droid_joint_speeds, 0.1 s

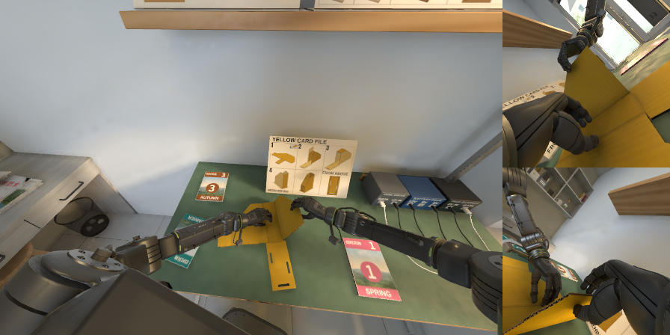R joints 70 30 -116 74 27 30 48, 522 -3 140, 8 58 -81, 28 77 57, 25, tips 12 20 104, 18 57 105, 3 58 105, -10 57 102, -25 58 91. L joints 14 32 -47 74 -32 18 61, 496 104 25, 39 -42 -82, -55 61 -57, 22, tips 13 -23 104, 18 -57 105, 3 -58 105, -10 -58 102, -23 -60 92. Torso joints 841. Base. Head 22 44. Camera 129 31 734, 66 27 -70, 37 -93 0

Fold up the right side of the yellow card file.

[-0.12, 0.14, 0.20, 0.14, 0.08, -0.17, -0.21, 0.70, 0.000, 0.000, 0.000, 0.000, 0.000, 0.000, 0.000, 0.000, 0.000, 0.000, 0.000, 0.000, 0.000, 0.000, 0.000, 0.23, -0.04, -0.15, -0.25, -0.03, 0.24, 0.07, 0.60, -0.007, 0.011, 0.000, 0.000, 0.000, 0.000, 0.000, 0.000, 0.000, 0.000, 0.000, 0.000, 0.000, 0.000, 0.000, 0.000, 0.000, 0.000, 0.00, 0.00, 0.00]
